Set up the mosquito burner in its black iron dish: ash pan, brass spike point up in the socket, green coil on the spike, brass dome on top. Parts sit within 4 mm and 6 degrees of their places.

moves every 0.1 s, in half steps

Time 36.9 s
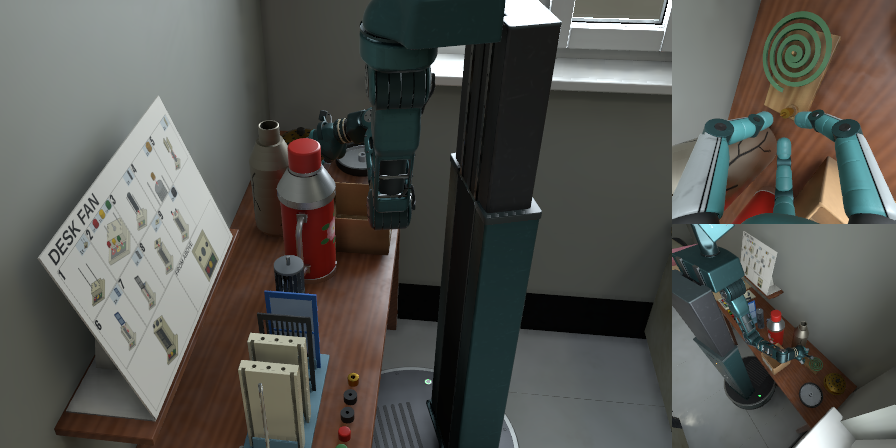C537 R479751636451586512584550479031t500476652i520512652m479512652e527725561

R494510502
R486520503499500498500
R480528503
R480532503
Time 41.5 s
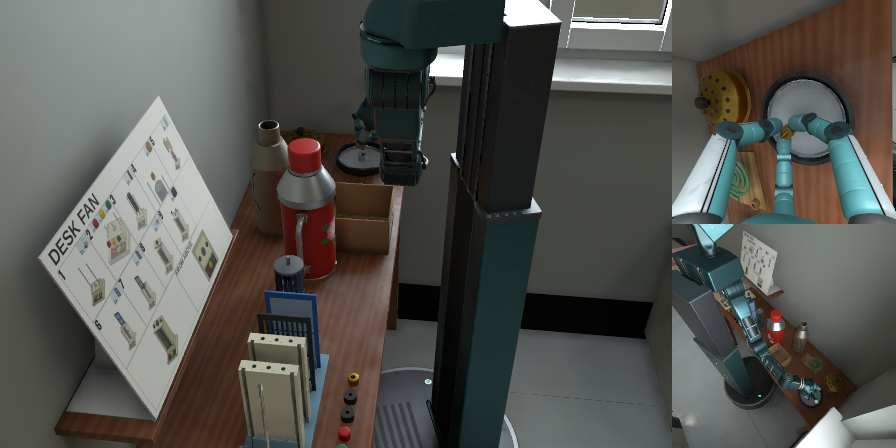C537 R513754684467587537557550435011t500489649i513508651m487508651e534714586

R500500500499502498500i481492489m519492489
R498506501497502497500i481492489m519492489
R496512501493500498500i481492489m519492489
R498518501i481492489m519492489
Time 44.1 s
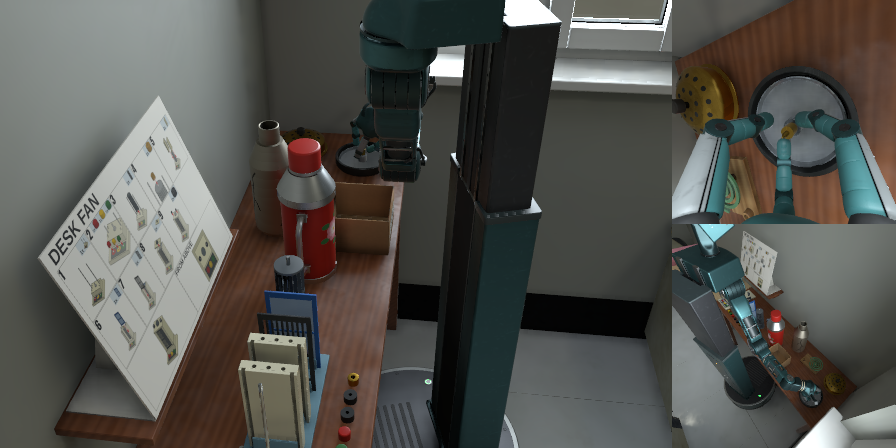C537 R513761684469589534558546432032t500477652i521512653m478512653e534713588

R506464492t500490500i508505500m493504500
R502458489501500504500t500486500i512507500m488507500
R494458483506498506500t500483500i515509500m485509500
R483462474512496511500t500483500i516509500m484509500
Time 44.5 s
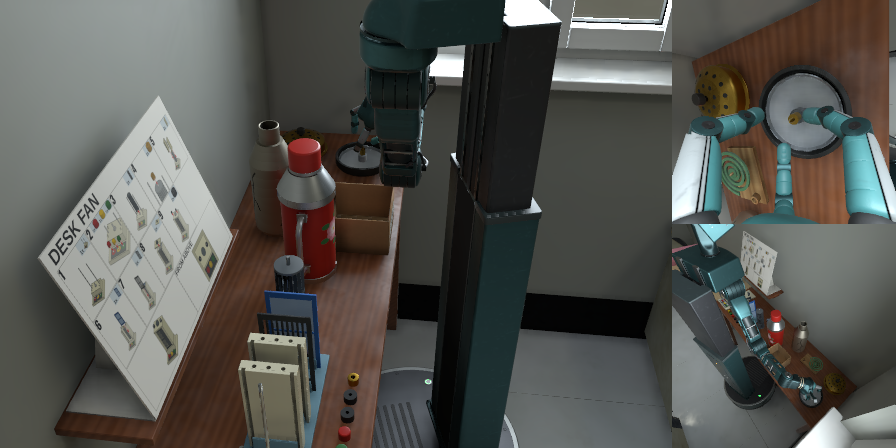C537 R513753682467587536557549434058t500462653i532518653m468518653e534715585

R465472468515496514500t500482500i516509500m484509500
R451482462516494516500t500482500i516509500m484509500
R437490459514492516500t500482500i516509500m483510500
R428496457512492515500t500483500i516509500m483510500
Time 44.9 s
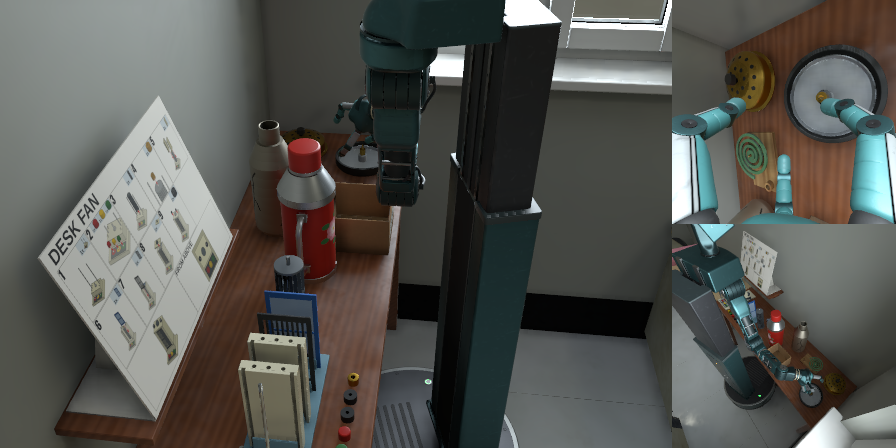C537 R503748674456579543554562442103t500439653i551530653m449530653e531720574

R423498457510492511500t500484500i516509499m484509499
R425496456509492507500t500489500i512507499m489506499
R425496456506492506500t500492499
R425496456504490505500
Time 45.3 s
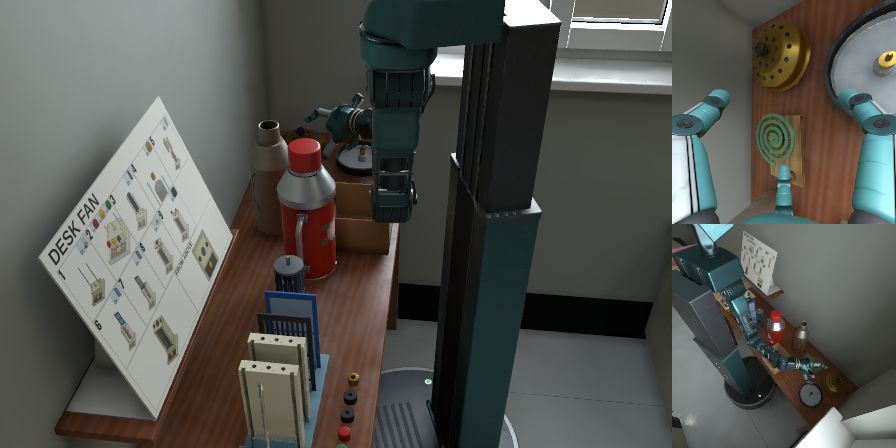C537 R486747665449573546553569450138t500423653i567539652m433539653e527724564

R431498461503492503500t500498500
R442500467503494501500t500501500
R455504475503494501500t500501500
R467508484504496501500
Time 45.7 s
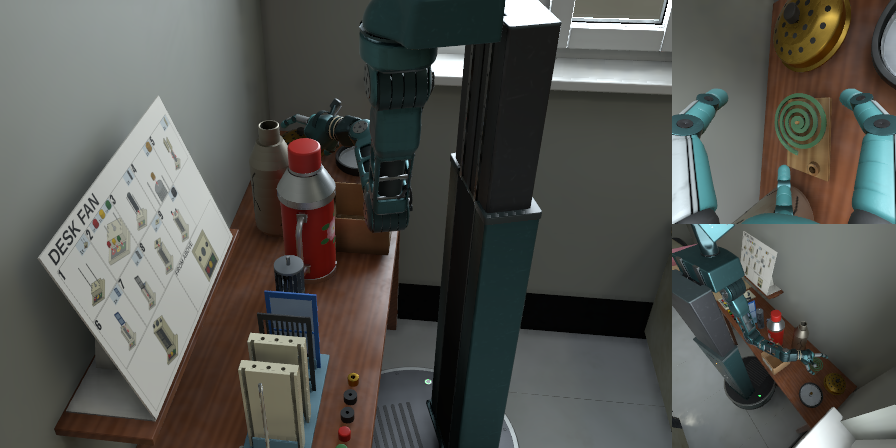C537 R473747657445571544554570454140t500422652i568539652m433539653e525725559

R482506491
R495502498500498500500
R500500500
hold
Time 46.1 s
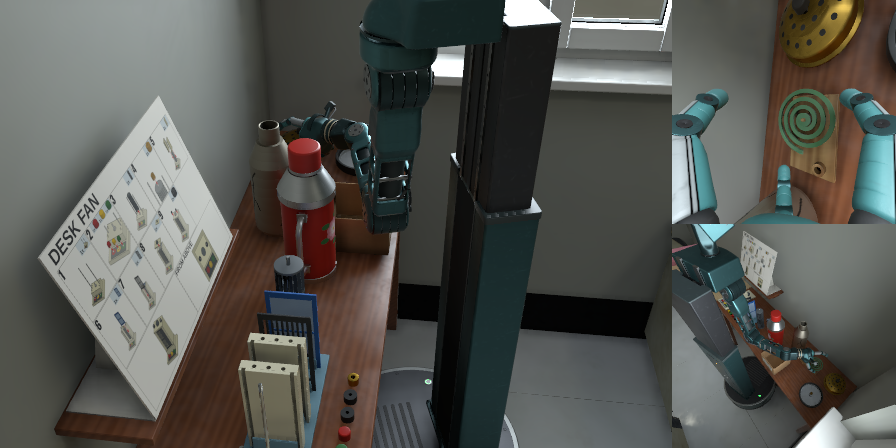C537 R471748656445571544555571456140t500422652i568539652m433539653e525725558

R498502501
R490514508
R482524515
R475530519
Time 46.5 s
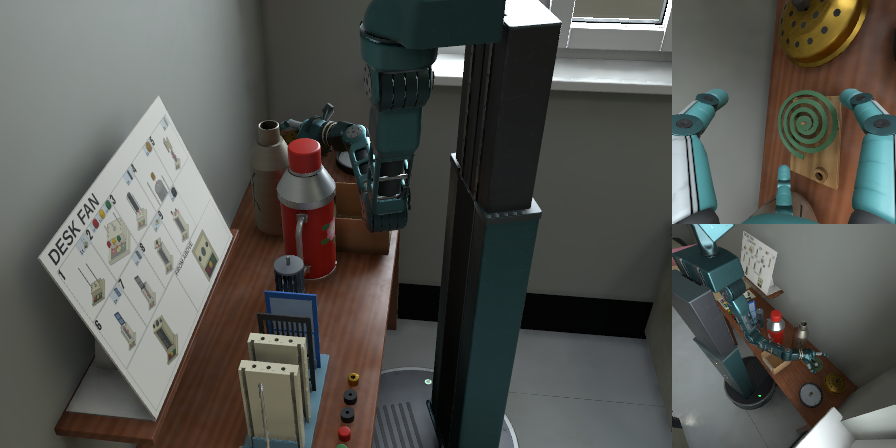C537 R469751658445571544555571456140t500422652i568539652m433539653e524725560

R475532519
R479528518
R485520512
R492510507
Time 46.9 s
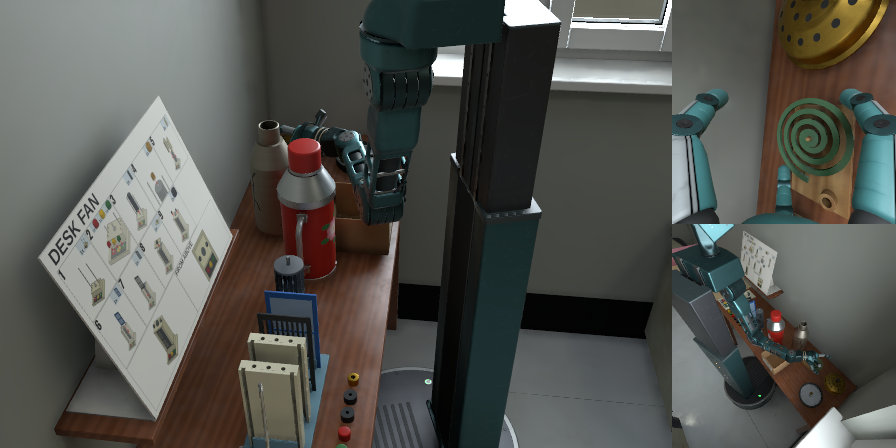C537 R464757662445571544555571455140t500422652i568539652m433539653e522723565

R498502501
hold
Rt500503500i497498500m502499500
R500500500t500509500i492496500m507496500
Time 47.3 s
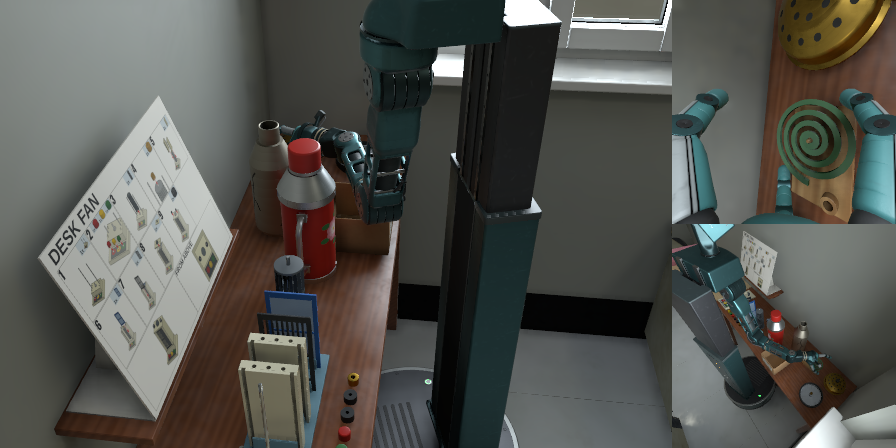C537 R464757662445571544555571455139t500422652i567539652m433539653e522723565

Rt500509501i496498501m504498501
Rt500503501i495497501m505497501
Rt500497500i498499500m501499500
Rt500499499i497498499m502499499
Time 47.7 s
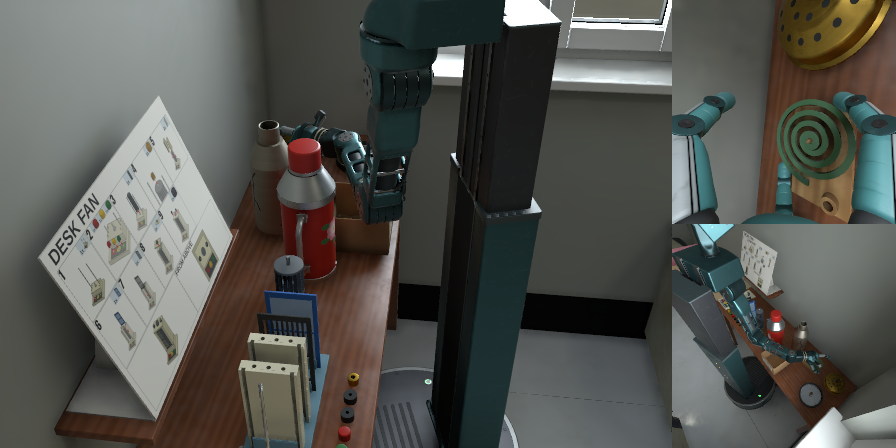C537 R464757662445571544555571455125t500429653i561535653m439535653e522723565

Rt500502499i497498499m502499499
Rt500505500i501501500m499501500
Rt500505500
Rt500502501i495497501m505497501
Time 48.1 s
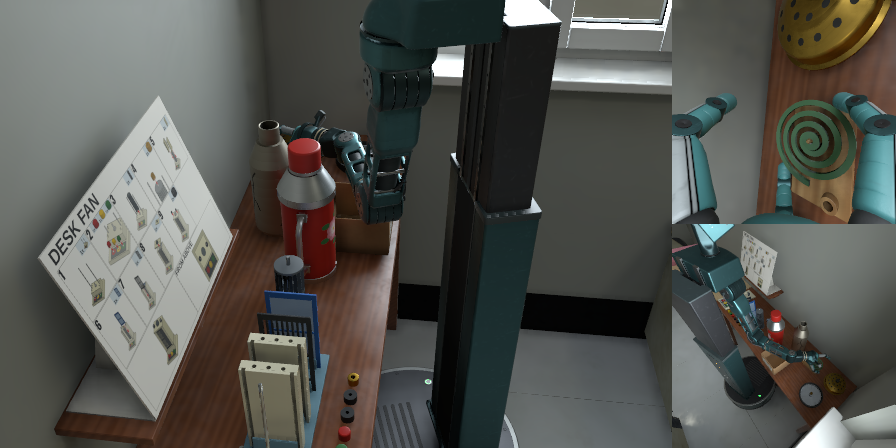C537 R464757662445571544555571455124t500432652i561535652m438536653e522723565

Rt500504501i489494501m510494501
hold
hold
hold
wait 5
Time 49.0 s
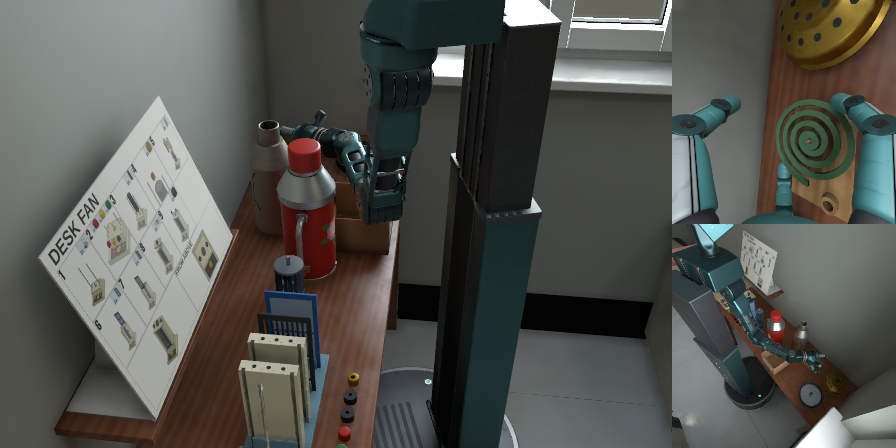C537 R464757662445571544555571455118t500436653i559534653m440535653e522723565

hold
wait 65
R500488500
R502476499
R507470502500502500500
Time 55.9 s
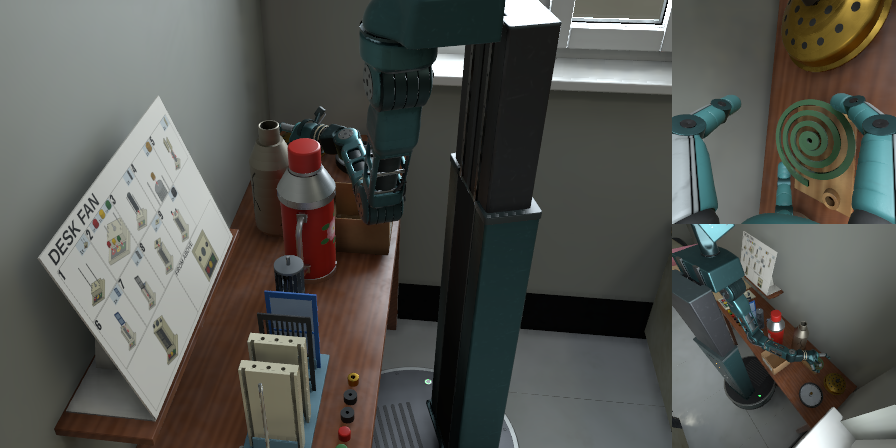C537 R464754662445571544555571455118t500436653i559534653m440535653e522723565

R515470505
R534480513500502500500
R555488523500506500500
R568486538500510500500
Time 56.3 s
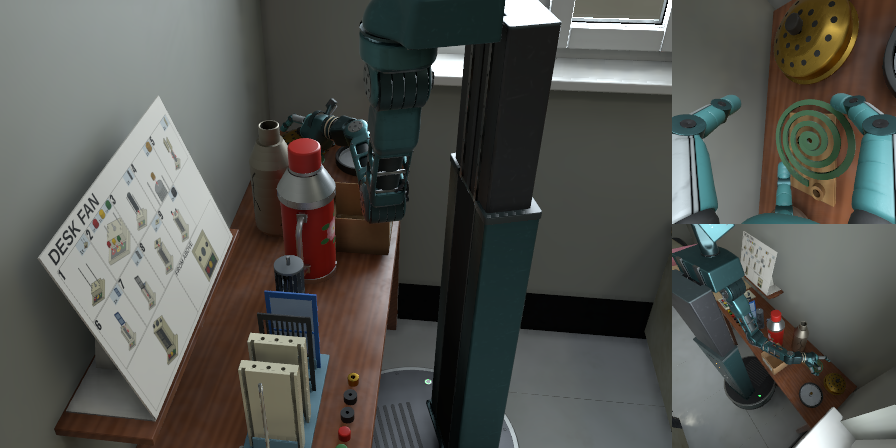C537 R473750666447571546553571453118t500436653i559534653m440535653e524723565

R574482548500512500500
R577480556500514500500
R577480558500514500500
R579482555502514499500
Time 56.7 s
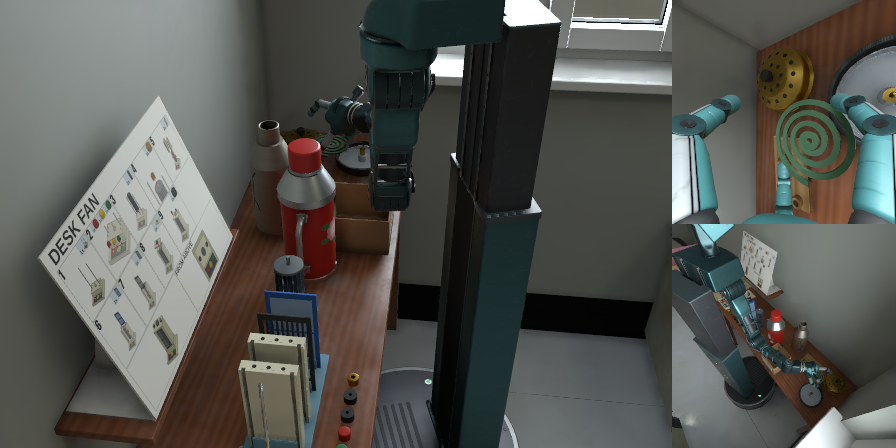C537 R490745678451570551548571448118t500436653i559534653m440535653e527721572

R579488551500514500500
R577500543500514500500
R569512535499514498500
R553518524499512498500
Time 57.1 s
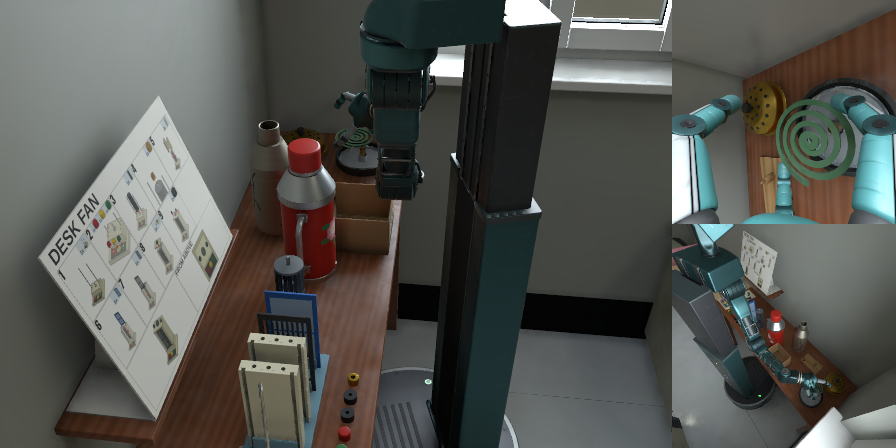C537 R506746687457571556543571444118t500436653i559534653m440535653e532718579

R535516515500508500500
R517508507502504499500
R505502502
hold
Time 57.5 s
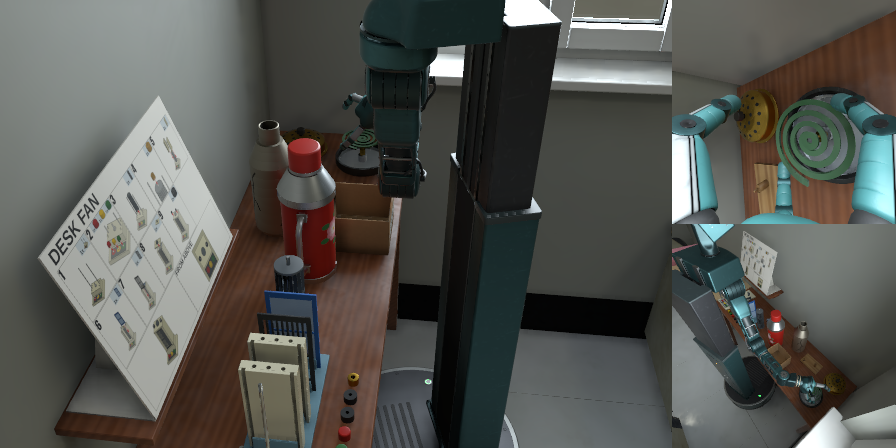C537 R510748688458570558541571443118t500436653i559534653m440535653e533718580

hold
hold
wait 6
R499510498499500498500
R499520498499500496500
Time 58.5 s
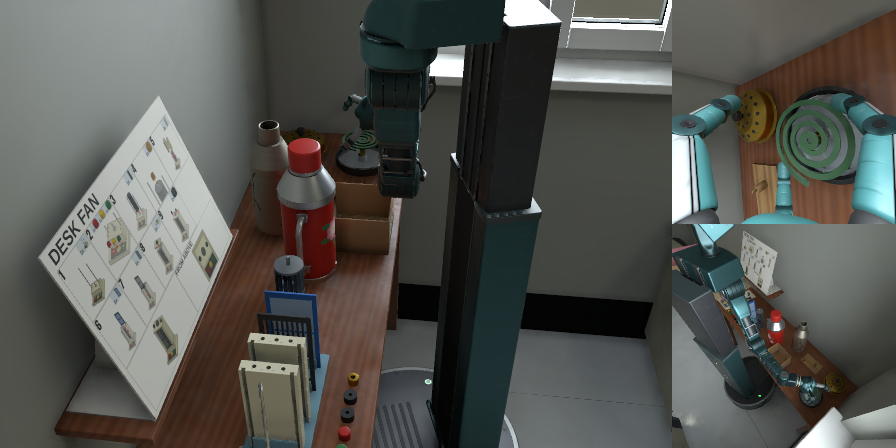C537 R509750688459571557542570443118t500436653i559534653m440535653e533718580

R499524498
R498522501
R500520500
R500516500
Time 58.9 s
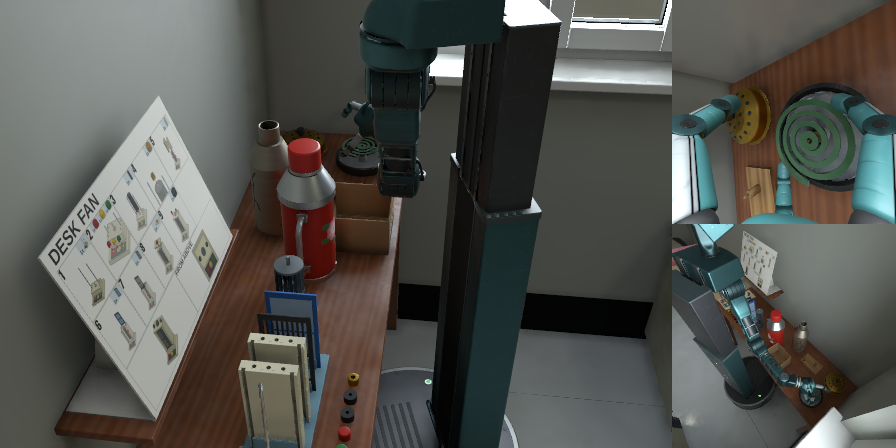C537 R509754688460571557543570443118t500436653i559534653m440535653e533717580

R500510500
R500504500
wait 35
Rt500496500i497498501m503498501
Rt500490500i504502501m497502501
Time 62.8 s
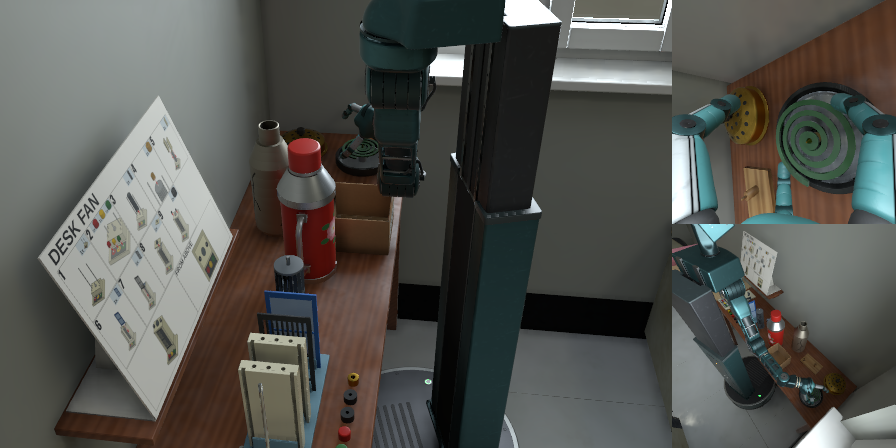C537 R509755688460571557543570443120t500434654i559534653m439535653e533717580

Rt500487499i509505500m493504500
Rt500490499i509505499m492504499
Rm495503499
Ri502501500
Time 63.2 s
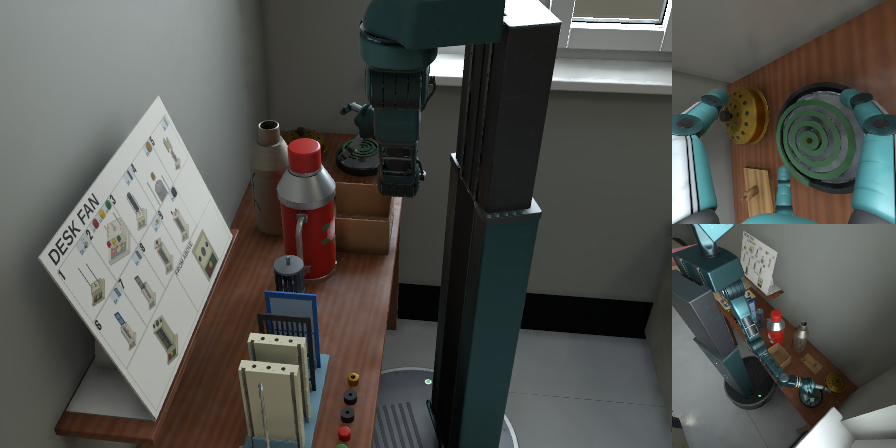C537 R509755688460571557543570443140t500422653i568539652m432539652e533717580

hold
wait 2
R500496500
R502488495
R506478492t500505500i498499500m503498500
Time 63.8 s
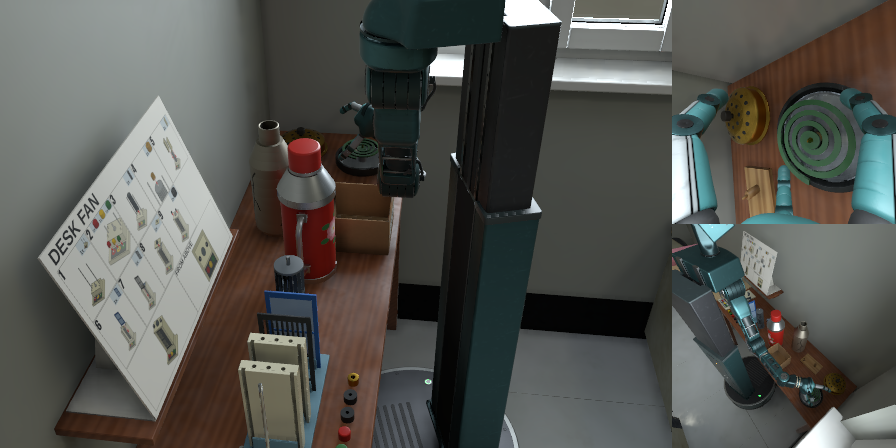C537 R510754688460571557543570443141t500422653i568539653m432539652e533718580

R507468489t500510500i493496500m508495500
R505464490t500512500i490494500m510494500
R494472494i491495500m510494500
R482482502t500505500i491495500m510494500
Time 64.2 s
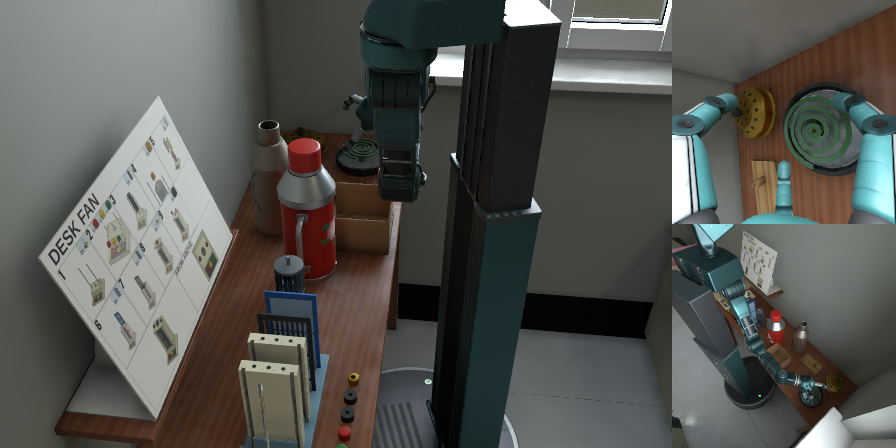C537 R510747686460571557543570443118t500434653i559534653m442533652e533719577

R465490510502500499500t500504500i491495500m510494500
R450494515t500505500i491495500m510494500
R436494518t500506500i491495500m510494500
R426492519t500508500i490494500m510494500
